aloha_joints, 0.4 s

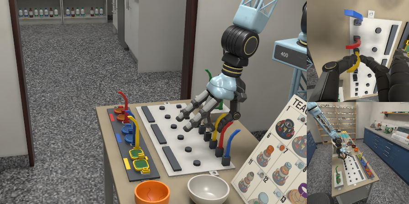R joints -23 34 -12 122 7 17 22, 635 107 81, 16 -4 -99, 95 -27 16, 1, tips 0 -13 174, 30 111 168, 0 12 177, -30 116 165. Torso joints 584. Base. Camera 1350 908 630, -47 -78 -41, -86 50 3
[-0.399, 0.587, -0.212, 2.124, 0.129, 0.297, 0.390, 0.01, 0.000, -0.013, 0.174, 0.030, 0.111, 0.168, 0.000, 0.012, 0.177, -0.030, 0.116, 0.165, 0.584, 0.000, 0.000, 0.000]

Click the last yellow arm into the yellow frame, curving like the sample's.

[-0.380, 0.534, -0.199, 2.110, 0.099, 0.355, 0.336, 0.00, 0.000, 0.023, 0.151, 0.030, 0.109, 0.169, 0.000, -0.042, 0.135, -0.030, 0.102, 0.173, 0.584, 0.000, 0.000, 0.000]
